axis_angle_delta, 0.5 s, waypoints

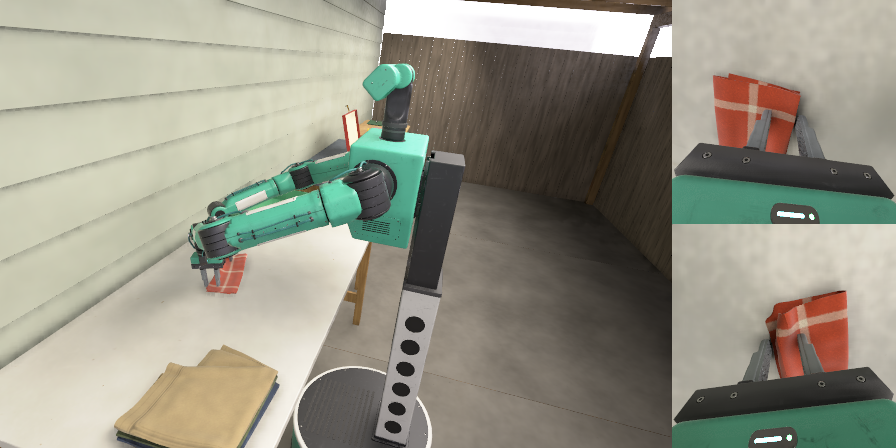R 673 -89 17, -12 -4 -99, -95 -27 12, 36. L 626 91 15, -11 -4 -99, 96 26 -12, 33. Base. Camera -64 1203 845, 20 -89 -40, -96 -26 10

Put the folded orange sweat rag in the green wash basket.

right position: -0.1 0.0 -0.6
left position: -0.1 0.0 -0.4; rotation: -0.58 0.48 -0.65 0.2
base: 0.0 0.0 0.0
